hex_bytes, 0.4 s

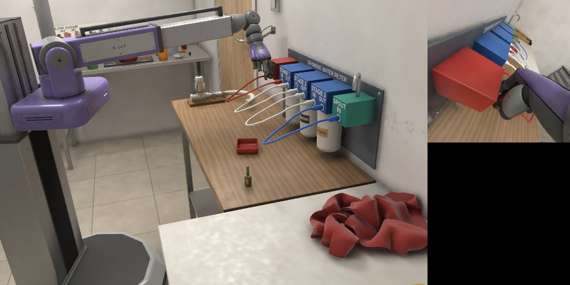R 184 428 1560, 12 99 1, 13 0 -99, 5, tips 14 40 120, 23 62 123, 6 59 123, -8 29 64, -17 31 57. Base. Camera 1415, -3 41 91, 100 6 0

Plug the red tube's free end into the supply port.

7CF8217F97FE7F8800FFF800800800800800800800800800800800800800800800804802800
